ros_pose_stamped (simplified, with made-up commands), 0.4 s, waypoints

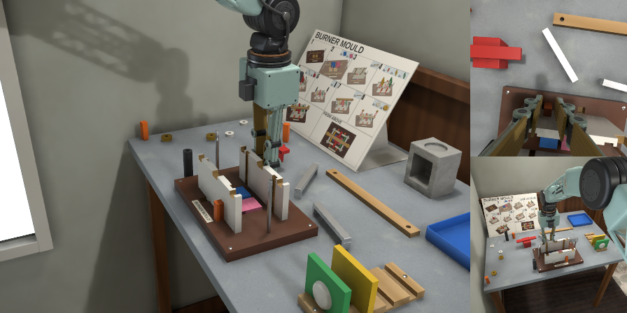R 1035 98 70, 0 0 -100, 1 -100 0, 28. Base. Camera 580 -729 571, 37 81 -45, 91 -41 0
pose: {position: {x: 1.0353, y: 0.0975, z: 0.0702}, orientation: {x: 1.000, y: 0.006, z: 0.002, w: 0.001}}
gripper: {position: 0.0278}
base: {forward: 0.0000, left: 0.0000, turn_left: 0.000}

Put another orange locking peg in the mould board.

pose: {position: {x: 1.0385, y: 0.1017, z: 0.1332}, orientation: {x: 1.000, y: 0.010, z: 0.004, w: -0.001}}
